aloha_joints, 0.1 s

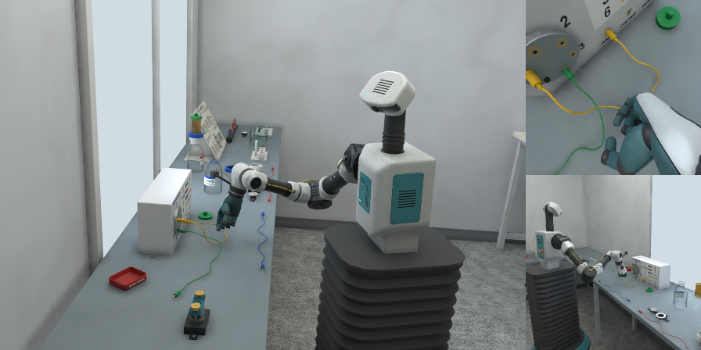R joints 9 48 114 51 -92 112, 473 -372 80, 28 66 -69, 15 -74 -65, 9, tips 18 30 107, 18 65 108, 6 43 74, -10 41 65, -22 39 60. Torso joints 318. Base. Camera 721 1388 896, -21 -93 -32, -98 20 5
[0.161, 0.838, 1.983, 0.883, -1.602, 1.956, 0.09, 0.018, 0.030, 0.107, 0.018, 0.065, 0.108, 0.006, 0.043, 0.074, -0.010, 0.041, 0.065, -0.022, 0.039, 0.060, 0.318, 0.000, 0.000, 0.000]

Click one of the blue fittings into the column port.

[0.169, 0.827, 1.973, 0.876, -1.608, 1.946, 0.09, 0.018, 0.030, 0.107, 0.018, 0.064, 0.108, 0.006, 0.044, 0.074, -0.010, 0.041, 0.065, -0.021, 0.039, 0.060, 0.318, -0.038, 0.008, 0.004]
